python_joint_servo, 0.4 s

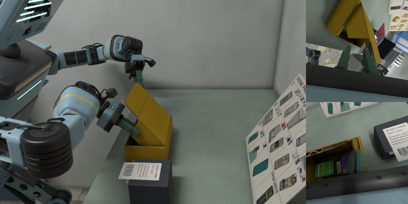R joints 119 24 -91 124 34 -102 102, 537 -69 128, 80 -8 -59, -12 -99 -4, 2. L joints 106 60 -61 110 112 -62 70, 525 177 184, 19 -75 -63, 35 -55 76, 30. Torso joints 322. Base. Camera 670 -846 577, -9 91 -41, 100 7 -6
right.servo_j([2.085, 0.420, -1.594, 2.162, 0.588, -1.780, 1.786])
right.gripper.move(0.002)
left.servo_j([1.843, 1.051, -1.064, 1.914, 1.953, -1.078, 1.213])
left.gripper.move(0.030)
torso.move(0.322)
base.move(0.000, 0.000, 0.000)

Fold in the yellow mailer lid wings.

right.servo_j([2.085, 0.425, -1.589, 2.163, 0.594, -1.775, 1.787])
right.gripper.move(0.000)
left.servo_j([1.783, 1.021, -1.030, 1.771, 2.215, -1.092, 1.149])
torso.move(0.321)
